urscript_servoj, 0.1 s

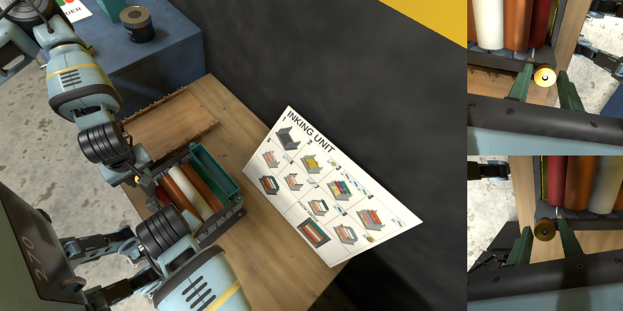R joints 103 48 -98 136 -97 85 166, 310 -175 147, -1 -1 -100, 98 21 -1, 38. L joints 114 20 -108 125 89 -73 -168, 310 47 146, 0 0 -100, -100 3 0, 38. Torso joints 486. Base. Camera 355 -276 744, 31 32 -89, 77 -64 4
servoj([1.8026, 0.8346, -1.7081, 2.3784, -1.6950, 1.4820, 2.9058]) # right
rq_move(166) # right
servoj([1.9968, 0.3533, -1.8781, 2.1813, 1.5553, -1.2768, -2.9336]) # left
rq_move(168) # left
set_torso([0.486])
set_base([0.000, 0.000, 0.0000])

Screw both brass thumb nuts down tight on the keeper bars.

servoj([1.8027, 0.8342, -1.7081, 2.3777, -1.6940, 1.4825, 2.8878]) # right
rq_move(152) # right
servoj([1.9964, 0.3534, -1.8777, 2.1813, 1.5553, -1.2771, -2.9157]) # left
rq_move(154) # left
